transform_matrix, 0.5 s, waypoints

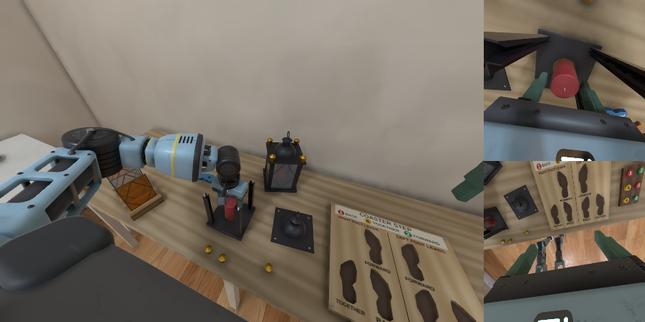R 438 -268 405, 0 0 -100, 0 -100 0, 110. L 483 209 82, 1 1 -100, 2 100 1, 64. Base. Head 23 40. Camera 171 33 592, 70 30 -65, 39 -92 0
right matrix: 1.000 -0.001 -0.001 0.438 -0.001 -1.000 0.000 -0.268 -0.001 0.000 -1.000 0.405; gripper: 0.110
left matrix: -1.000 0.019 0.008 0.483 0.019 1.000 0.009 0.209 -0.008 0.009 -1.000 0.082; gripper: 0.064
base: 0.000 0.000 0.000
head: 0.400 0.705

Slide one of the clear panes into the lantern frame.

right matrix: 1.000 -0.002 0.000 0.437 -0.002 -1.000 0.000 -0.268 0.000 0.000 -1.000 0.405
left matrix: -1.000 0.019 0.008 0.482 0.019 1.000 0.009 0.208 -0.007 0.009 -1.000 0.115; gripper: 0.065
head: 0.393 0.698
